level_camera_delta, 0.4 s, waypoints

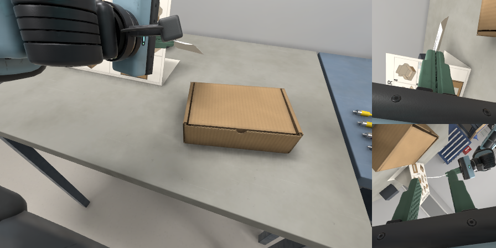R 379 162 234, -92 37 13, -31 -49 -81, 38. L -37 148 368, 43 39 82, -18 92 -34, 0. Base. Head 19 47. Camera 371, 0 73 68, 100 0 0

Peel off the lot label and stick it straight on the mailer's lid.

R500500500500500500500 L605518461501476500500 B500500500 E499500
